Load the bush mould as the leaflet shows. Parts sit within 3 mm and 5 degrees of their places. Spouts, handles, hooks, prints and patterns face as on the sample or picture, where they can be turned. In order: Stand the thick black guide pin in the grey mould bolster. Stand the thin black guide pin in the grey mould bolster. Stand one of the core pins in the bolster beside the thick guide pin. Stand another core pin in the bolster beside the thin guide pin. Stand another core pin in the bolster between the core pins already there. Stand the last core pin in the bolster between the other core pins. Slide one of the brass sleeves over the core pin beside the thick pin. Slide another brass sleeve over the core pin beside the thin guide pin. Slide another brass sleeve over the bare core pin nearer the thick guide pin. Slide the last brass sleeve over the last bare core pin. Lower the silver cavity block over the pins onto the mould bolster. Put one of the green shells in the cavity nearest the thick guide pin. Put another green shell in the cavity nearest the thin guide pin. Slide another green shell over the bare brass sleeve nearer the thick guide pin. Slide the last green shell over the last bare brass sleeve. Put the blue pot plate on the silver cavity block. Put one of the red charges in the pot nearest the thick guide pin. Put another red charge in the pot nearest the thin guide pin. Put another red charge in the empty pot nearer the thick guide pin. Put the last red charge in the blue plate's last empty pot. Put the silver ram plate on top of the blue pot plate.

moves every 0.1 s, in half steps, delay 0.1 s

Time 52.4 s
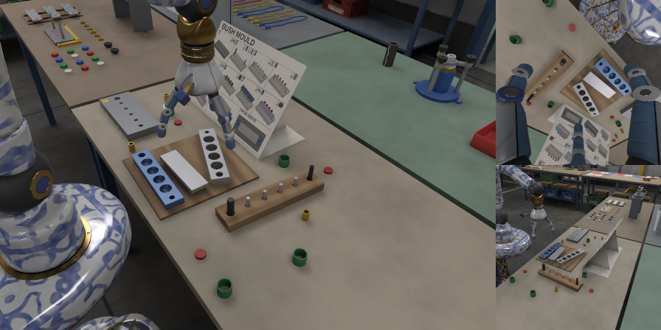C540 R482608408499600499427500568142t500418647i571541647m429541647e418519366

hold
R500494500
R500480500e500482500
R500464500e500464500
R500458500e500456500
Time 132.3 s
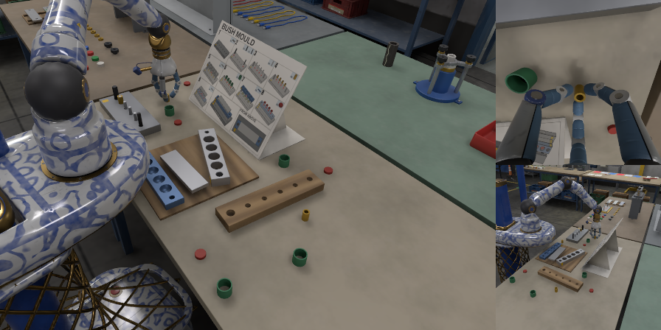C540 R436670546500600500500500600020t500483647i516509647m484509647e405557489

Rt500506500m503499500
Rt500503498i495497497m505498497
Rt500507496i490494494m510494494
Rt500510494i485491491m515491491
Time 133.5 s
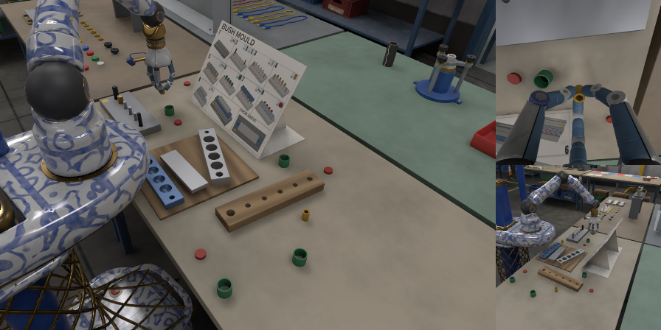C540 R433658538500600501500499600012t500488646i512507647m487507647e400546482

R461478406
R459476405
R462478413498500499500
R467484422
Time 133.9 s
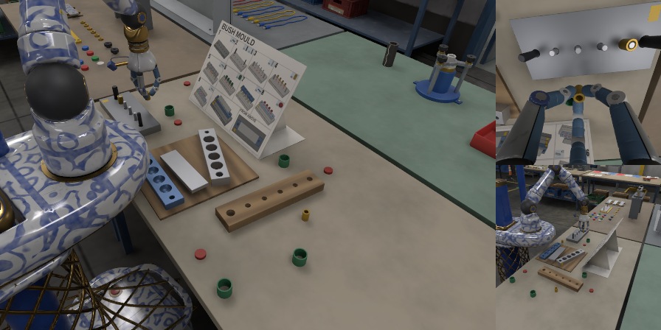C540 R424653518500600501500499600012t500488646i512507647m487507647e396531469

R475492441
R485504462e488490483
R492508480
R497504492
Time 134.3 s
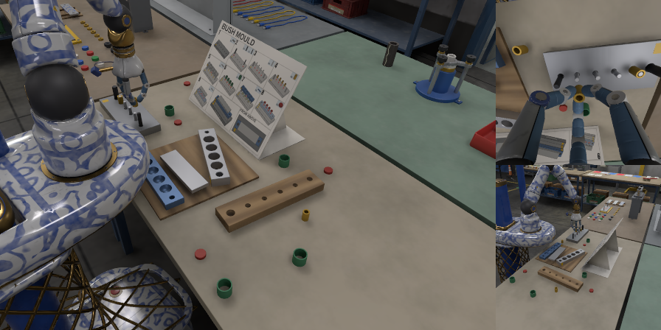C540 R418651505501600501500499600012t500488646i512507647m487507647e393525460

hold
hold
hold
R499512502
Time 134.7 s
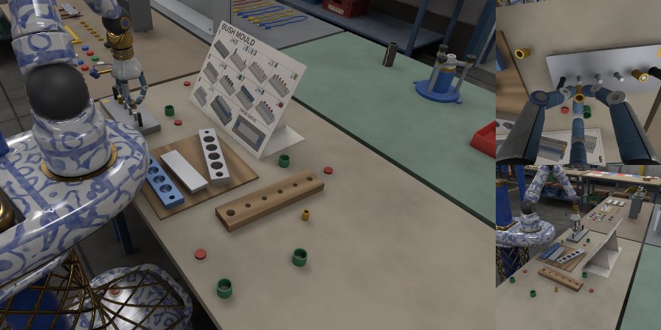C540 R418652504501600500500500600012t500488646i512507647m487507647e393525460

R498526504
R499530502
R500528500
R501526498m515493492
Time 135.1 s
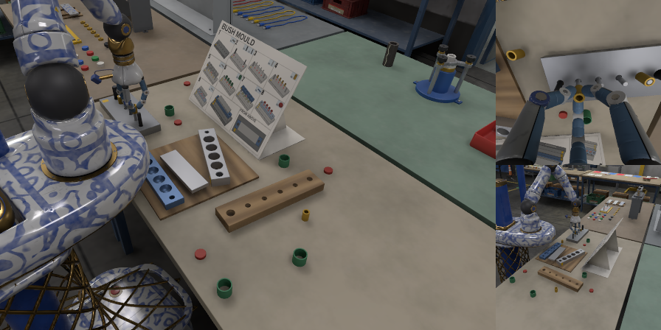C540 R418656504501600500500500600012t500488646i512507647m487507647e393527463

R500526500
R500524500
R502520501
R500512500
